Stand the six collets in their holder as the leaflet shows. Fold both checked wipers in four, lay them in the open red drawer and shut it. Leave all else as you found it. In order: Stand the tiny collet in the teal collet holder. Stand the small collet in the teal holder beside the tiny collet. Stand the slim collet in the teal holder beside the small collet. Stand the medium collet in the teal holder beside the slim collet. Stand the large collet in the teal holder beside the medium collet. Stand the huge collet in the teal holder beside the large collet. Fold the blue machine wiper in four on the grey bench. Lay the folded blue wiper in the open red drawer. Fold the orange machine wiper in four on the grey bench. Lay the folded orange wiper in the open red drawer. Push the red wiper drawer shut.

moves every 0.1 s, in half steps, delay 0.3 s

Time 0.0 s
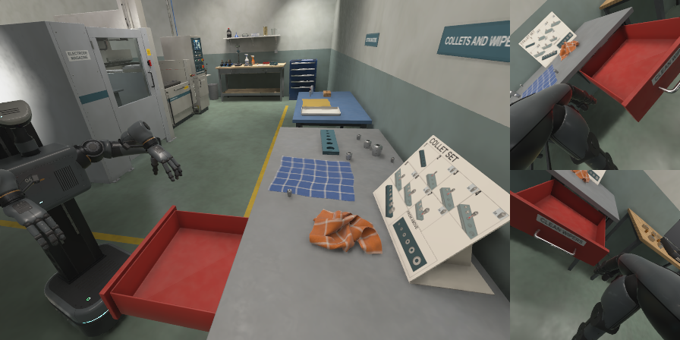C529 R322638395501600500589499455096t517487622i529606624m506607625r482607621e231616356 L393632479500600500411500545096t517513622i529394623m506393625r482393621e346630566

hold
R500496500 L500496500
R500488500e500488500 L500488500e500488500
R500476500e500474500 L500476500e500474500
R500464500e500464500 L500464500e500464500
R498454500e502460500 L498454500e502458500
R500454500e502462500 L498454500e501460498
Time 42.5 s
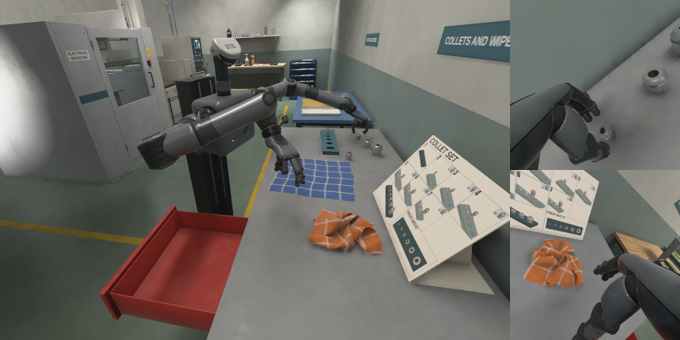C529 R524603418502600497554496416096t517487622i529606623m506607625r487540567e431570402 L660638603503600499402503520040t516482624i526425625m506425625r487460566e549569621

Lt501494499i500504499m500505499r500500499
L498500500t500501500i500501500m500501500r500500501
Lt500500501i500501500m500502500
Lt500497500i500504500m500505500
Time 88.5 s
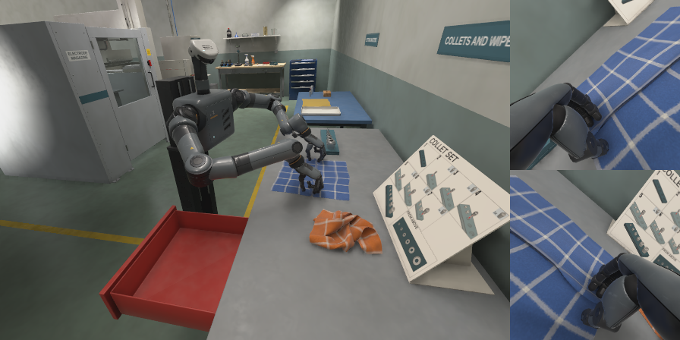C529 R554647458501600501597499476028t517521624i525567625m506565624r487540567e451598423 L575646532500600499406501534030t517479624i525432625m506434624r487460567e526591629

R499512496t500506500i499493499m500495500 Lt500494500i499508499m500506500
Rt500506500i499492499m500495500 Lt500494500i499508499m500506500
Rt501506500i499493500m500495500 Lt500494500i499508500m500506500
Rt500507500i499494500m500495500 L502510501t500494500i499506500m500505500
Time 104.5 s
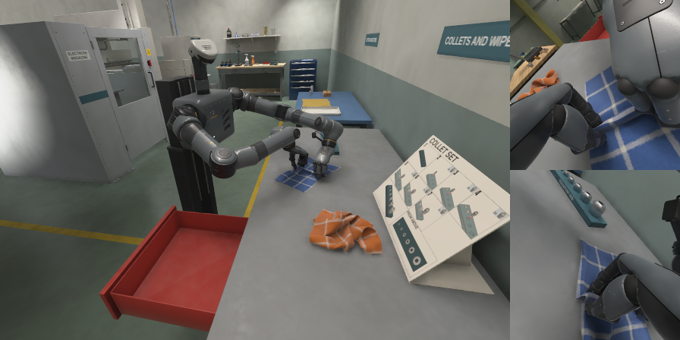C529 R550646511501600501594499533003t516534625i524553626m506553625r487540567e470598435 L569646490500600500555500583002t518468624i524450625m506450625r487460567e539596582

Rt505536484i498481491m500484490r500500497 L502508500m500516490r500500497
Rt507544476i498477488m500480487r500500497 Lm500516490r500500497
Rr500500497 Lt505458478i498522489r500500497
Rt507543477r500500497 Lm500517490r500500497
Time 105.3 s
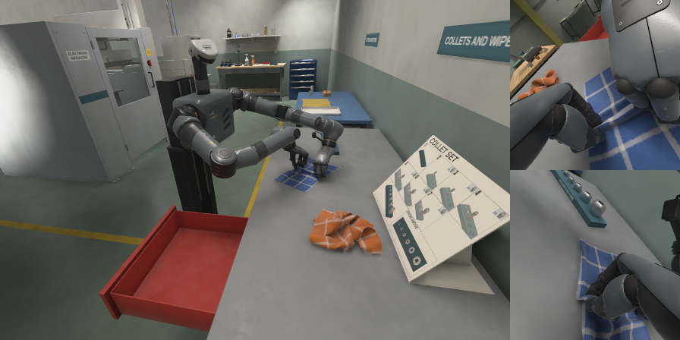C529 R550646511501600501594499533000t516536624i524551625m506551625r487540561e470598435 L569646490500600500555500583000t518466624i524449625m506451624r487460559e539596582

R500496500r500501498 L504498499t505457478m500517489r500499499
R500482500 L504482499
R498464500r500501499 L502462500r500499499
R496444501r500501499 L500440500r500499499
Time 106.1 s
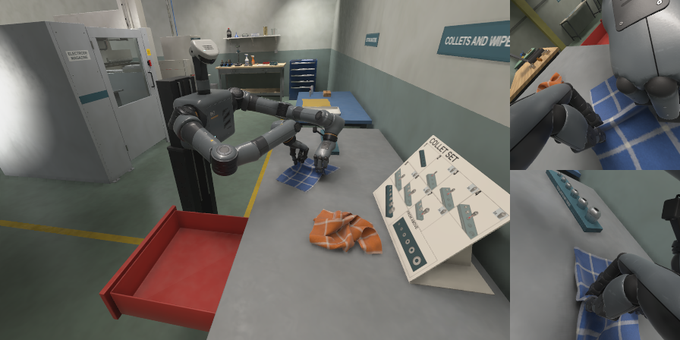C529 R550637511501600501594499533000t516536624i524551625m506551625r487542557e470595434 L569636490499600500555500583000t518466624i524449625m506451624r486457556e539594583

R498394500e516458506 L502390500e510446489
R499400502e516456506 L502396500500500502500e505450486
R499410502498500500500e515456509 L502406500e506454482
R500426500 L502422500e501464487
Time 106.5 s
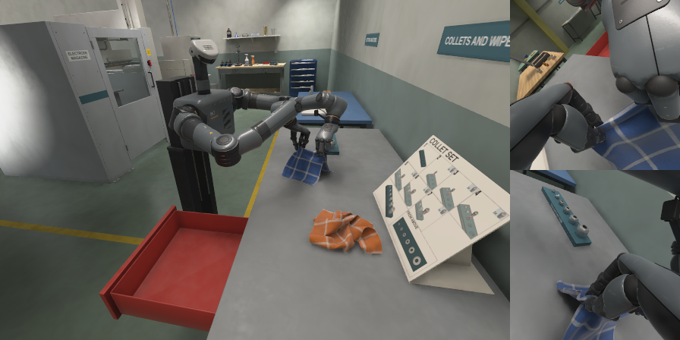C529 R550613511501600502594499533000t516536624i524551625m506551625r486543556e474583434 L570613490500600500555500583000t518466624i524449625m506451624r486457556e542582582

R500440500 L502438500e500468492
R499456502 L502454500
R500472502 L502470500
R500488502 L500484498
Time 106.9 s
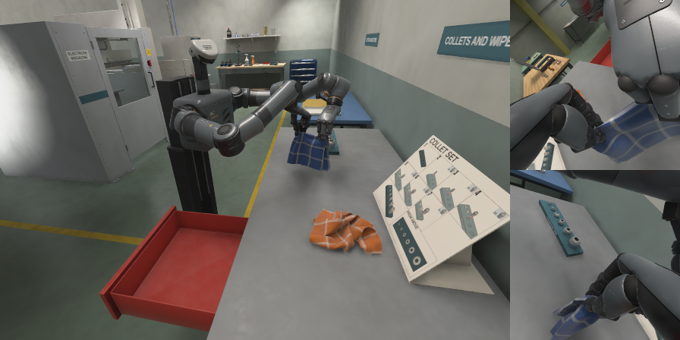C529 R550598511501600501594499533000t516536624i524551625m506551625r486543556e476577435 L570597490499600500555500583000t518466624i524449625m506451624r486457556e542576580

R500496502
hold
hold
hold
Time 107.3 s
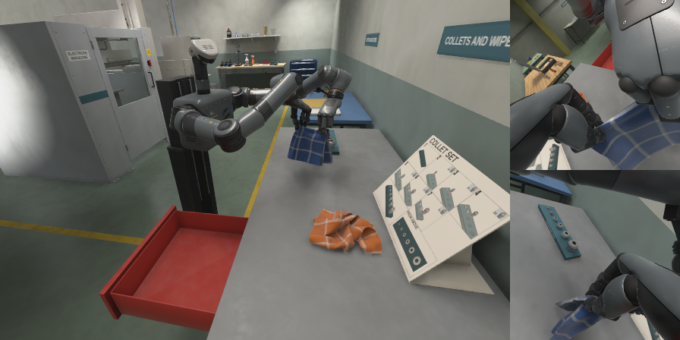C529 R550592511501600501594499533000t516536624i524551625m506551625r486543556e477573436 L570592490499600500555500583000t518466624i524449625m506451624r486457556e542572579

hold
L502500500
hold
hold
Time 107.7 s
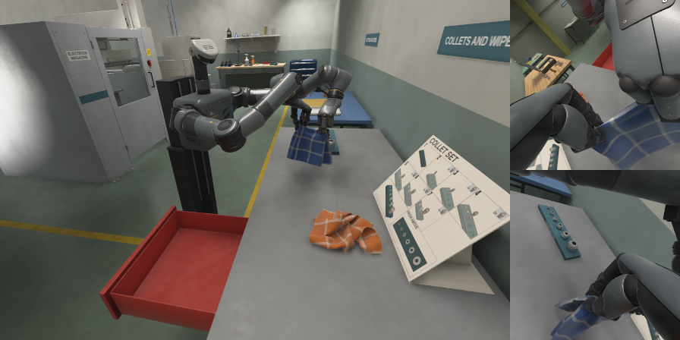C529 R550592511501600501594499533000t516536624i524551625m506551625r486543556e477573436 L570592490499600500555500583000t518466624i524449625m506451624r486457556e542572579

hold
hold
B500500496
B501500487
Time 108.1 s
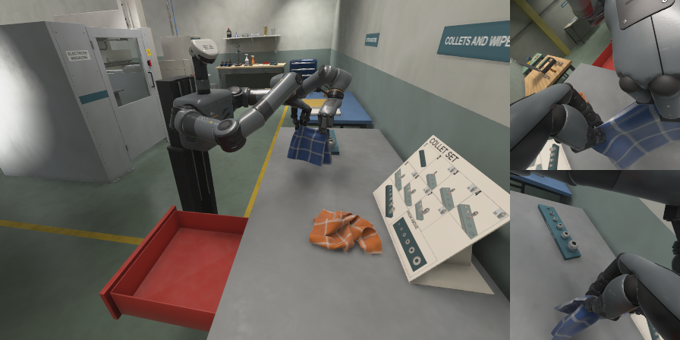C529 R550592511501600501594499533000t516536624i524551625m506551625r486543556e477573436 L570592490499600500555500583000t518466624i524449625m506451624r486457556e542572579

B501500475
R499502496 L499500496 B502500463
R497502495 B502500453
L499500494 B503500444
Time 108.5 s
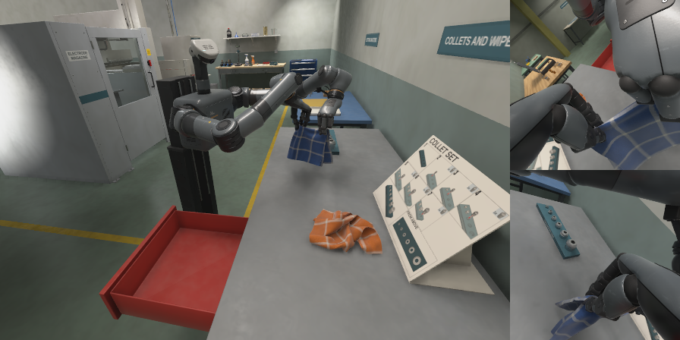C529 R549592508501600501595499530000t516536624i524551625m506551625r486543556e474573434 L568591486499600500558501581000t518466624i524449625m506451624r486457556e544572575

R498502499 B503500436
B503500431
L499500496 B503500426
R498502500i498477489 B504500422
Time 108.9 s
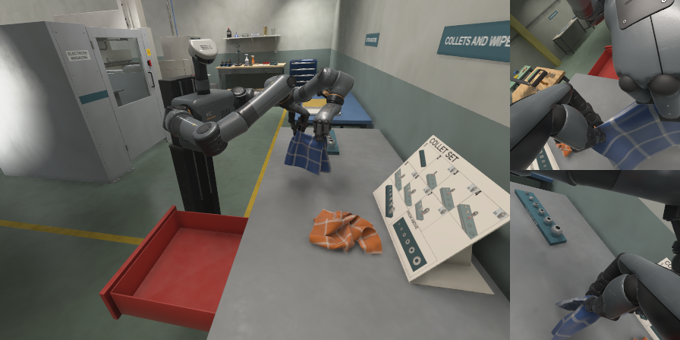C529 R543592488501600501599499515000t515536624i524551625m506551625r486543556e456573428 L558592463499600501570500571000t518466624i524449625m506451624r486457556e548572555

L498500499m500517489 B504500419
B504500418
B504500418
B504500422
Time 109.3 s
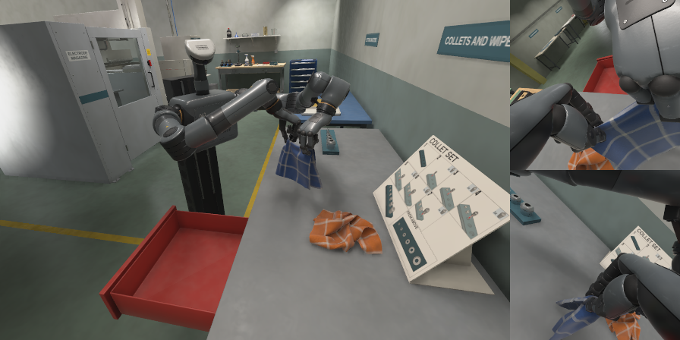C529 R528592462501600501600499492000t515536624i524550625m506551625r486543556e431573423 L537592435499600501584500554000t518466624i524449625m506452624r486457556e548572527

B504500427
B504500432
B504500439
L502500500 B503500448
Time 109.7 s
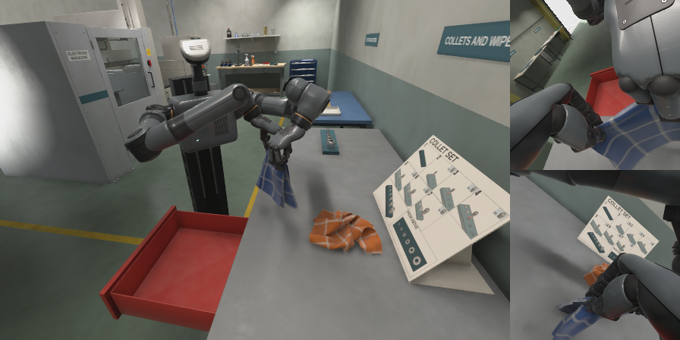C529 R507592440501600501595499470000t515536624i524550625m506551625r486543556e404573425 L510592411499600501594500533000t518465624i524449625m506452623r486457556e542572499

B502500458
R503502503 L502498501 B502500468
L505498503 B501500478
R505502503 B500500490
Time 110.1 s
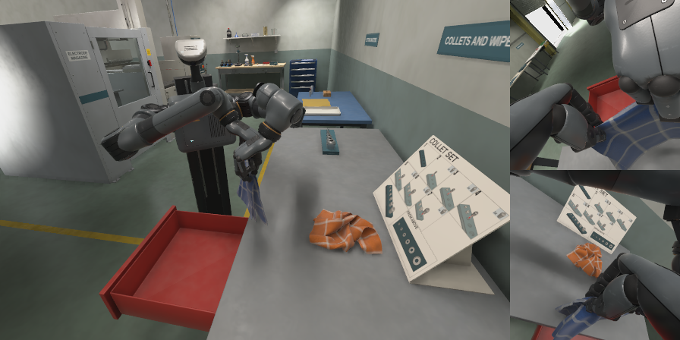C529 R490592428501600501589499455000t515536624i524550625m506551625r486543556e386573429 L489592399500600501598500517000t519465624i524449625m506452623r486457556e534572480

hold
L502500501
hold
hold
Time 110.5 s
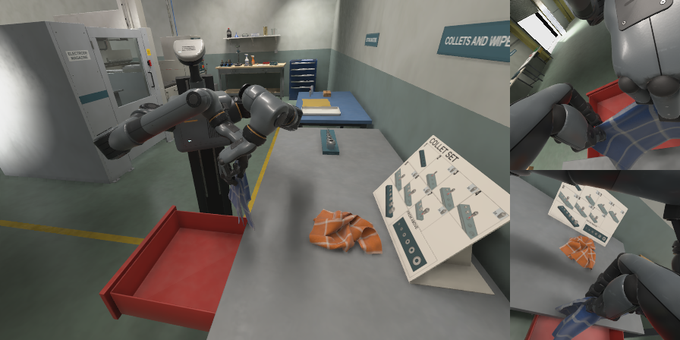C529 R486592425501600500587499451000t515536624i524550625m506551625r486543556e381573431 L483591396500600501599500513000t519465624i524449625m506452623r486457556e532572476

L500500498
R500502502
hold
hold
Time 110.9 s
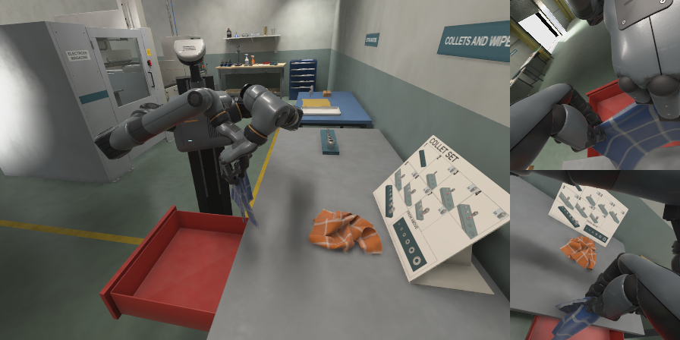C529 R486592426501600500587499451000t515536624i524550625m506551625r486543556e382573431 L484592397500600501599500513000t519465624i524449625m506452623r486457556e532572476

hold
R500500500 L500500500
hold
hold
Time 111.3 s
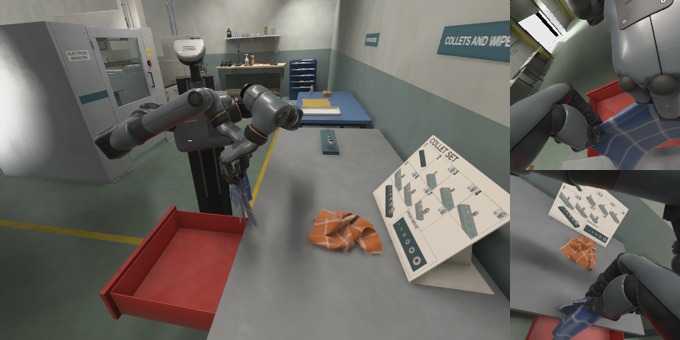C529 R487592426501600500587499451000t515536624i524550625m506551625r486543556e382573431 L484592397499600501599500514000t519465624i524449625m506452623r486457556e532572476

hold
hold
hold
hold
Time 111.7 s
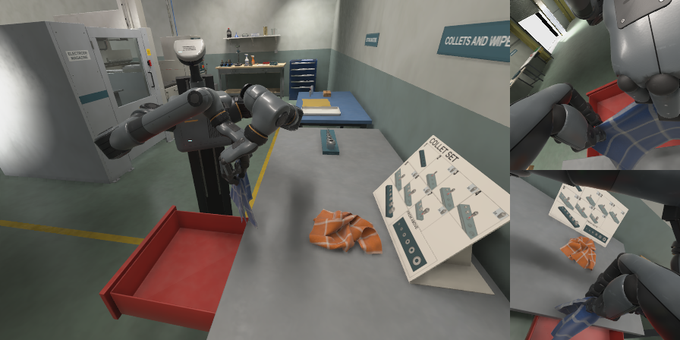C529 R487592426501600500587499451000t515536624i524550625m506551625r486543556e382573431 L484592397499600501599500514000t519465624i524449625m506452623r486457556e532572476

hold
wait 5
R494510500500502500500 L491506498500502500500
R487520497502504501500 L483516498501506498500
R478538493503508503500 L468536496501512496500
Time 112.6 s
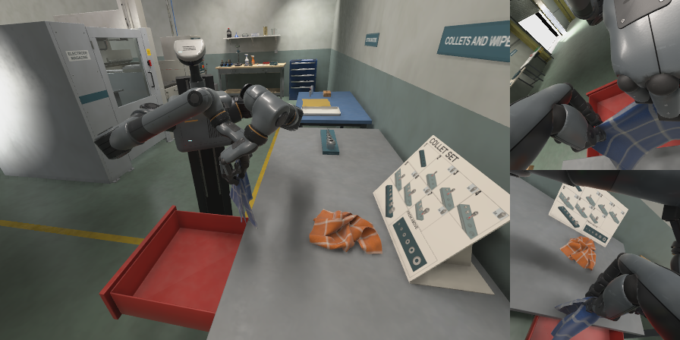C529 R487592426501600500587499451000t515536624i524550625m506551625r486543556e382573431 L484592397499600501599500513000t519465624i524449625m506452623r486457556e532572476

R469556491505510505500 L457554492500518494500
R467576492505510505500 L455576493500516494500i498524488
R472590495503508503500 L460588496501514496500
R483602498502506501500 L475600498
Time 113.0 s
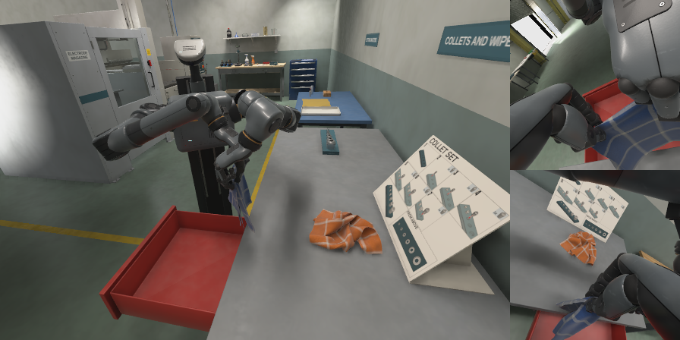C529 R483597425500600502585501448000t515536624i524550625m506551625r486543556e379575431 L479597396501600502600498507000t519464624i524449625m506452623r486457556e530573474

R492604500 L490602501e499540504
R494604501 L496602501
R493600504e485550514 L492598502
R475588506 L473586507500502498500
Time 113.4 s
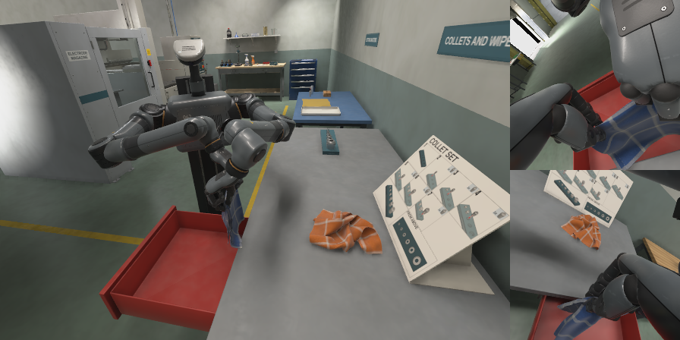C529 R478620424498600505582504443000t515536624i524550625m506551625r486543556e371585433 L472619395504600503600496499000t519464624i524449625m506452623r486457556e524583472

R455572511 L455570509
R437552514 L437548514
R428536516 L428534516
R430532516 L430530516498500500500
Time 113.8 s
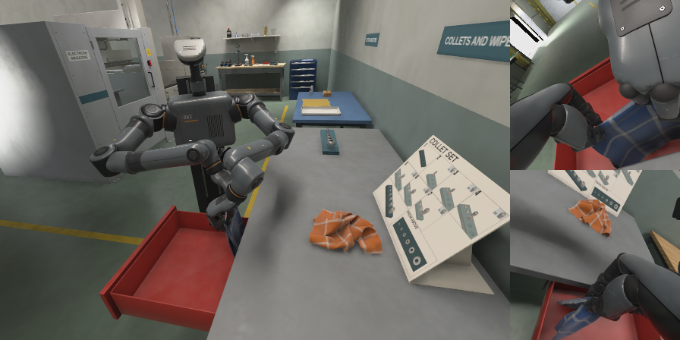C529 R474637424497600505582505443000t515536624i524550625m506551625r486543556e368592435 L468636396505600503600495498000t519464624i524449625m506452623r486457556e523589473

R437532514 L437530514
R447534511 L447534511
R455538509 L453538510
R457540509 L457540509
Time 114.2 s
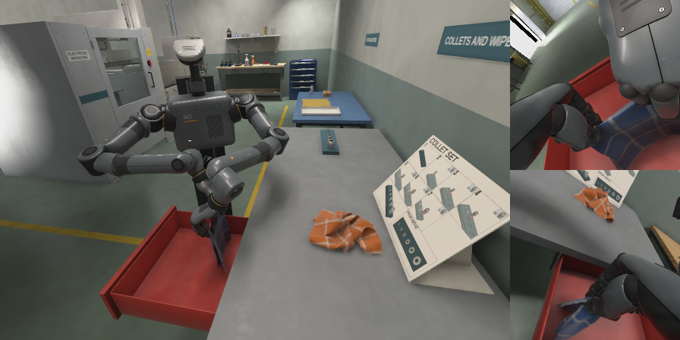C529 R458646428498600504582504443000t515536624i524550625m506551625r486543556e351593442 L452645399505600502600495499000t519464624i524449625m506452623r486457556e517596472

R459540508 L459540510
R457542511502500500500 L457540511
R459542510 L459542508e474512496
R459542508 L459542508e472510497
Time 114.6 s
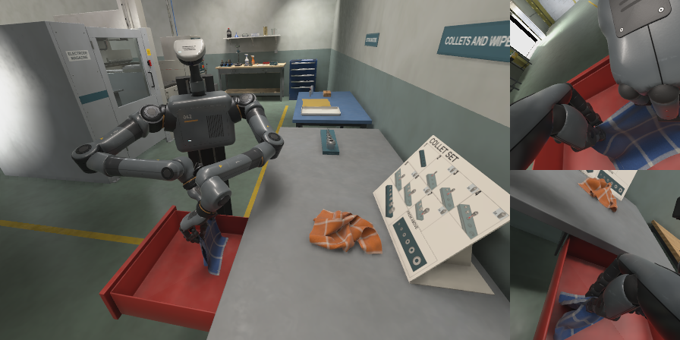C529 R449653429497600504582504443000t515536624i524550625m506551625r486543556e344593446 L444653401505600502600495499000t519464624i524449625m506452623r486457556e513599471

R459542508 L457542509
R459542510 L457540511
R457542511 L459542510
R459540508 L461540508
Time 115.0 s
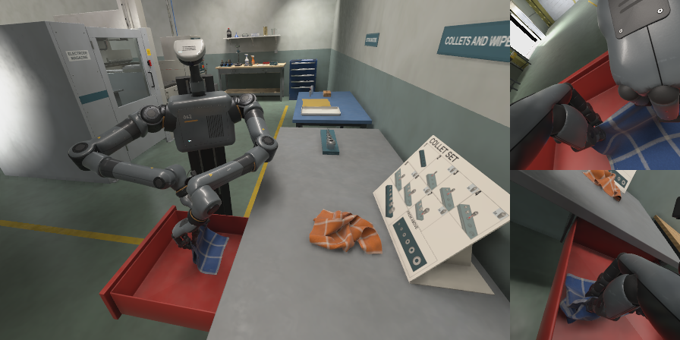C529 R439663431498600504582504444000t515536624i524550625m506551625r486543556e335593453 L433663403505600503600495499000t519464624i524449625m506452623r486457556e505602471

R459542508500502500500 L457540509
R459542508 L459540508
R459540508 L461540510
R469530508 L469530508
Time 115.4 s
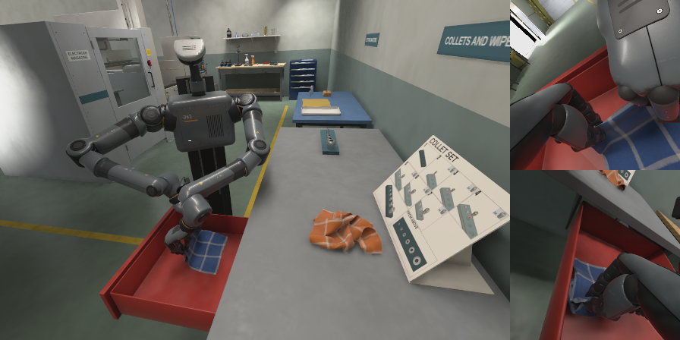C529 R430672433497600504582504443000t515536624i524550625m506551625r486543556e330592458 L425672405505600503600495499000t519464624i524449625m506452623r486457556e497606471

R481520505t508542478m500480488 L479520505t504460479i498523489m500516490
R490510502t506531486i499488495m500489492r500499502 L490510502t502471486i499514494m500508494r500501502
Rt503508496i501505500m500505498r500497506 Lt499493496i500495500m500492499r500501505
R500500500t502491499i502517500m500516499r500499507 Lt498509500i501484500m500482501r500502509
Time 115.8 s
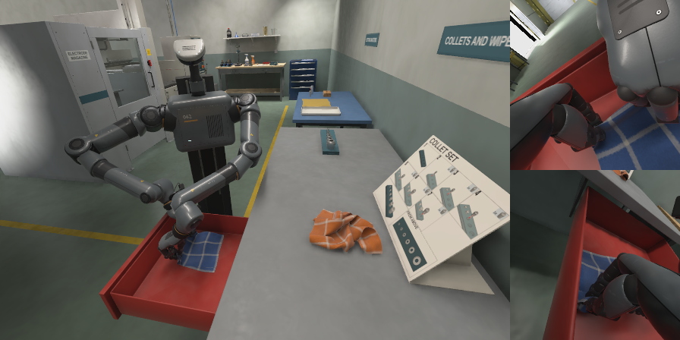C529 R424679435497600504582504443000t515536624i524550625m506551625r486543556e327591461 L418678407505600503600495499000t519464624i524449625m506452623r486457556e491608471

Rt502487500i502518500m500517500r500500507 Lt498513500i502483500m500480502r500502508
Rt501484501i502516499m500513501r500500505 Lt498515501i501486499m500485502r500501505
Rt500493500i501506499m500505500 Lt500507500i501495499m500495500
Rt500499500i500501500m500500501 Lt500501500
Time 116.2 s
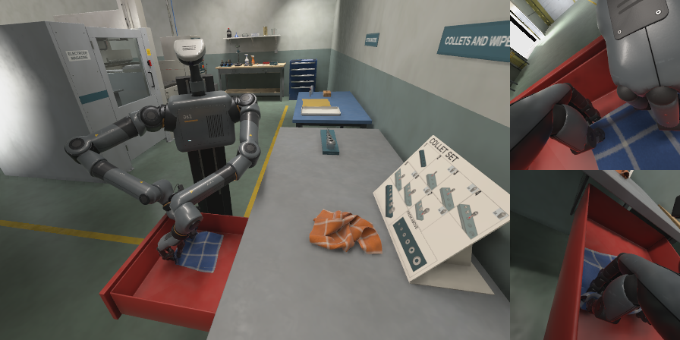C529 R423680435497600504582505443017t517531623i525564625m506565624r487541564e327591462 L417679407505600502600495499018t517470623i525435625m506436624r487460565e489608471

Rm500499500 Li500501500
Lm500501500
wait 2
R502490500 L500490500
R502478500502500500500 L500476500
R502456500 L500454500
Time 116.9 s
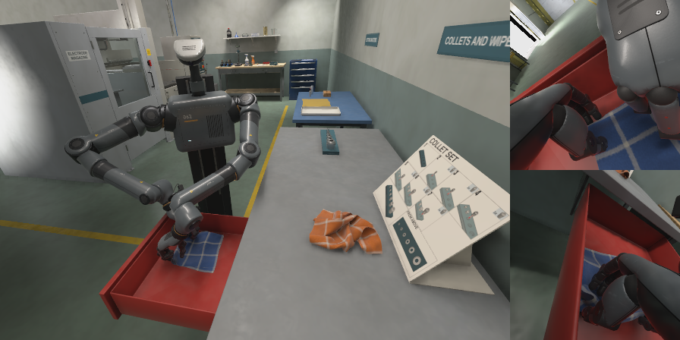C529 R423680435497600504582505443028t517525624i526569625m506569624r487541566e327591462 L417679407505600502600495499028t517475623i526431625m506431624r487460566e489608471

R500436502t500497500i500503500m500503500 L504436499t500503500i500497500m500497500
R504416501t500491500i501508500m500508500 L506416499t500509500i501492500m500491500e536468487
R510400498t500489500i501510500m500510500 L510400498t500511500i501490500m500490500e537460484
R519396495t500492500 L520396497t500508500e538460488
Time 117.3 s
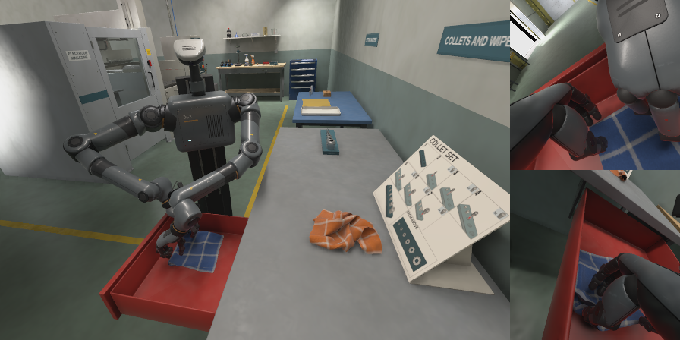C529 R423673435498600505582505443028t517525624i526569625m506569624r487541566e326586462 L417672407505600502600495499028t517475623i526431625m506431624r487460566e493606470

R530400495 L530398495e537462491
R532416494 L533414492m500499500e532466494
R530430495 L529430493e526472497
R519452495 L521452495e516480498
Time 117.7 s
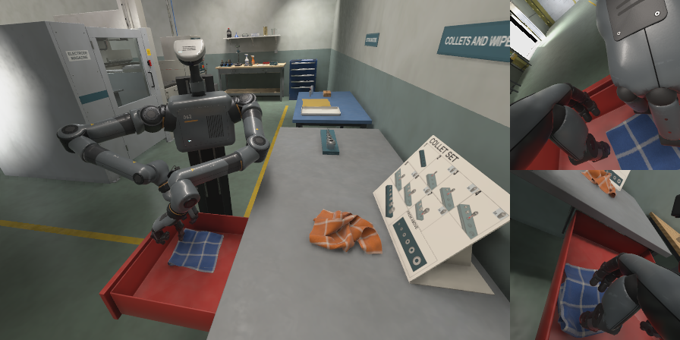C529 R426654434498600504582504443048t517515624i526579625m506579624r487541566e325577462 L420654406505600502600495499048t517485624i526421625m506421624r487460566e500599468

R512470497 L512470497e510486499
R506486499 L504486499
R502496500
hold
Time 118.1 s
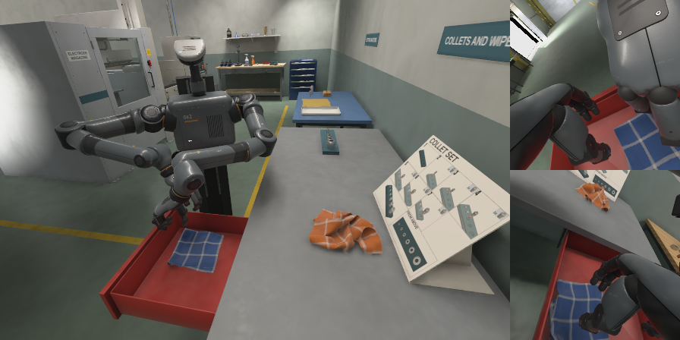C529 R432639433498600505582505443050t517513624i527580625m506580624r487541566e327574459 L426638405505600502600495499050t517487623i527420625m506420624r487460566e506593467

hold
R495498497t500502500 L500500498500498500500t500499500
R490498492498504500500t500506500i500498500m500498500 L499498494500494500500t500494500i500503500m500502500
R482496486498508500500t500502500 L495494489499486502500t500498500i500502500
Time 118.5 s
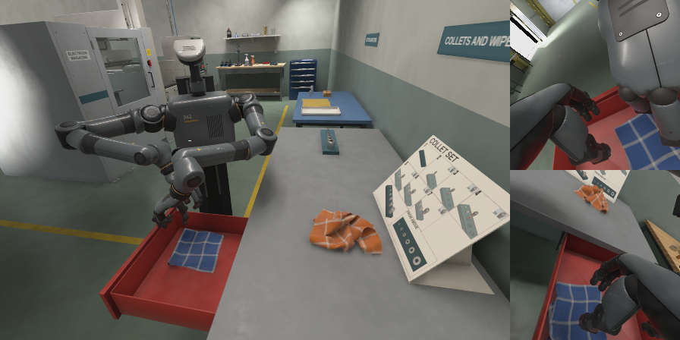C529 R432637433498600505582505443050t517513624i527580625m506580624r487541566e327574458 L426637405505600502600495499050t517487623i527420625m506420624r487460566e506592467

R475492482500512500500t500505500i500497500m500497500 L494492483499480502500t501493500i500504500m500504500r500500499
R465490474500516498500t500499500i500499500m500499500 L490490478500472502500t500501500i500499500m500501500r500500501
R456488466498520499500t500498500 L487488472500468500500i500499500m500499500
R449488463498520500500m500501500 L484486471498466500500r500500501
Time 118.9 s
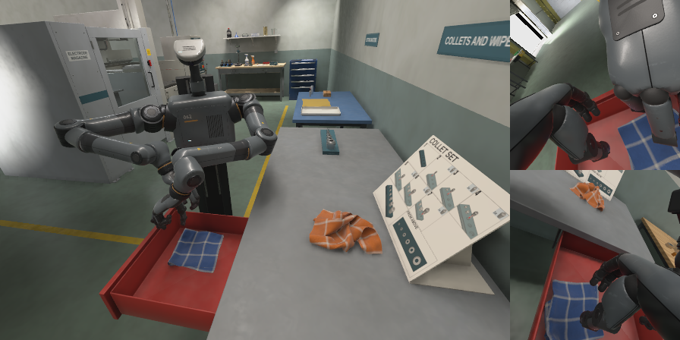C529 R430637431498600504580504440045t517517624i526578625m506578624r487541566e326572460 L426636403504600502600496506045t517483624i526422625m506422624r487460566e506592467

R449488461500520500500 L485486473498464500500
R448488459500520500500 L485488473499464502500
R446486458498522500500 L483488475497464503500
R444488457498522499500 L482488478496464501500
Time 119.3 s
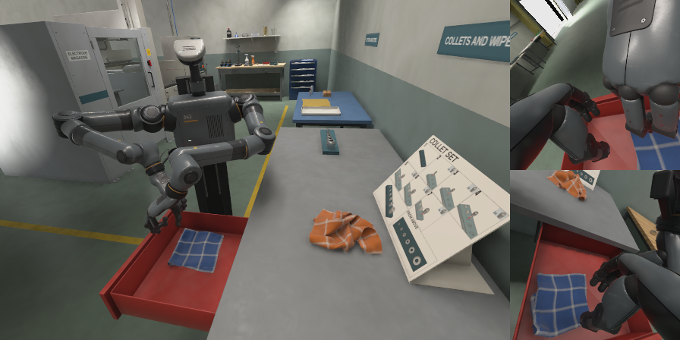C529 R420634424499600503571503430045t517516624i526577625m506578624r487541566e322566466 L423633397503600503596496529046t517484624i526422625m506422624r487460567e504591466

R441488455498520499500 L481488480498466500500
R438488452498520500500 L479488481498466500500
R437490448498522500500 L477488481498464500500
R435490446500522500500 L477490483498464500500e480488495
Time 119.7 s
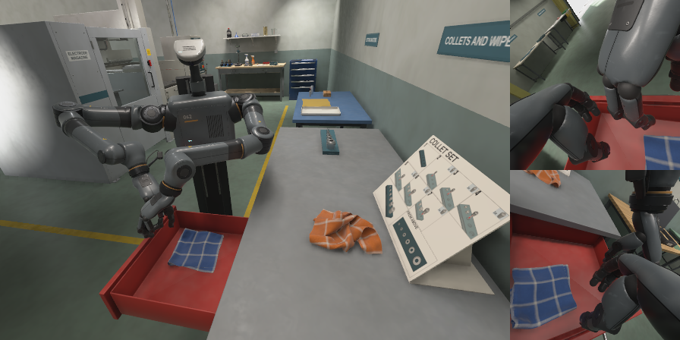C529 R408631414500600502559502419046t517515624i526577625m506578624r487541566e320559473 L419631392501600502584498554046t517484624i526422625m506422624r487460567e503590466

R432490445500520500500 L476490487498464500500
R428490442498520500500 L474490488496464501500
R428492442498522500500 L471492491496464501500
R427490440498522500500 L471492493498466500500
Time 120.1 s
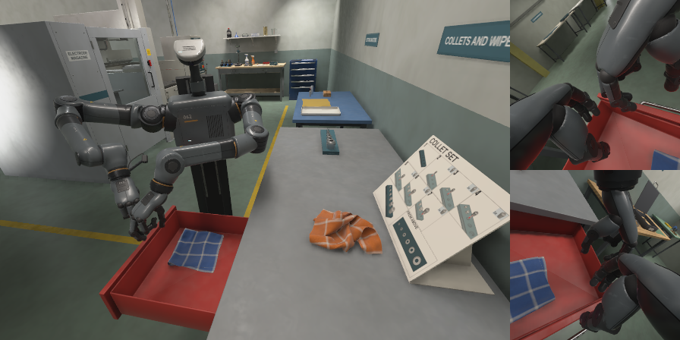C529 R394629403500600502546501411046t517515624i526577625m506578624r487541566e319554478 L414629388500600502567498574046t517484624i526422625m506422624r487460567e498588464

R428490442498520500500 L471492493498466500500
R437492448498516500500 L474492494498470500500
R448494457498514500500 L479494497498476500500
R466496471498510500500 L487496497500484498500
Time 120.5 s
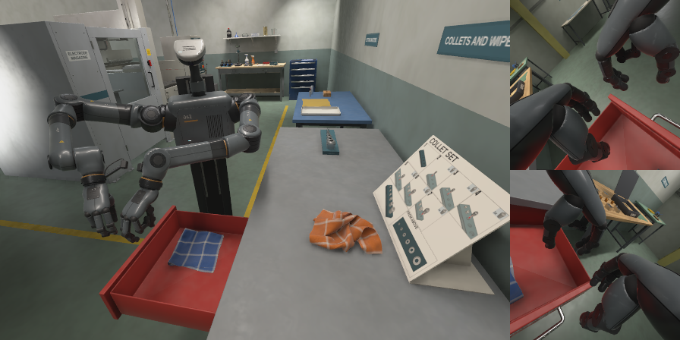C529 R379627390501600501531500405046t517515624i526577625m506578624r487541566e319553479 L408627386500600501545499589046t517484624i526422625m506422624r487460567e491587464

R482498484499506502500 L494498500500490498500
R492498492
hold
hold
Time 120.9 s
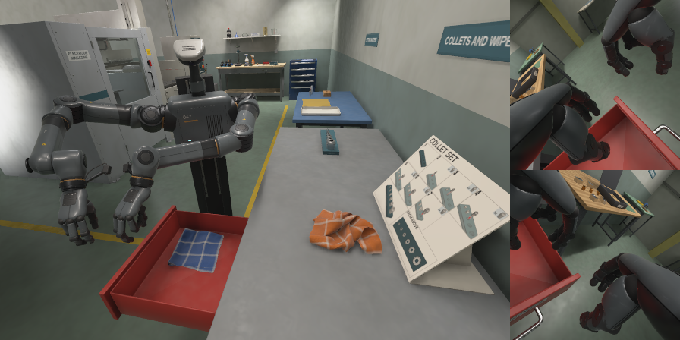C529 R369626382501600500523500403046t517515624i526577625m506578624r487541566e319554478 L404626385500600500530500595046t517484624i526422625m506422624r487460567e484586464

hold
B501500501
B508500511
B520500528
L505502495 B532501547
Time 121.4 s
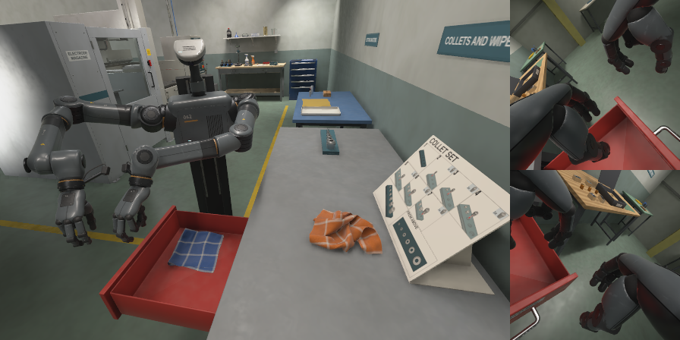C529 R368625381500600499522500402046t517515624i526577625m506578624r487541566e319555478 L404626385500600500530500596046t517484624i526422625m506422624r487460567e484586463

R510506489 B540502558
R511504493 L510504491 B542502560
B537502551
B526501536
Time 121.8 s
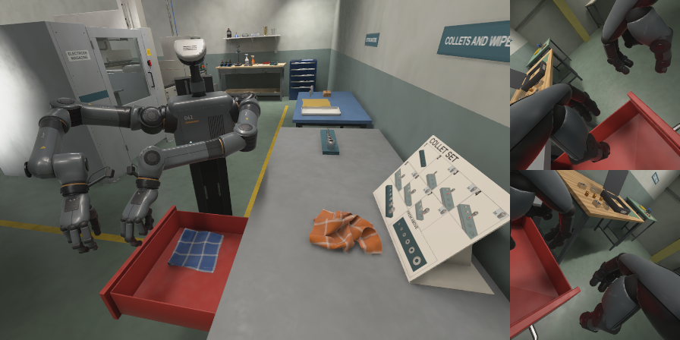C529 R386625367500600499531499405046t517515624i526577625m506578624r487541566e331555454 L421625374501600500521500598046t517484624i526422625m506422624r487460567e497586459

R494494508 B512501516
L490494509 B503500505
R489496507 L489496507 B499500510
B499500524
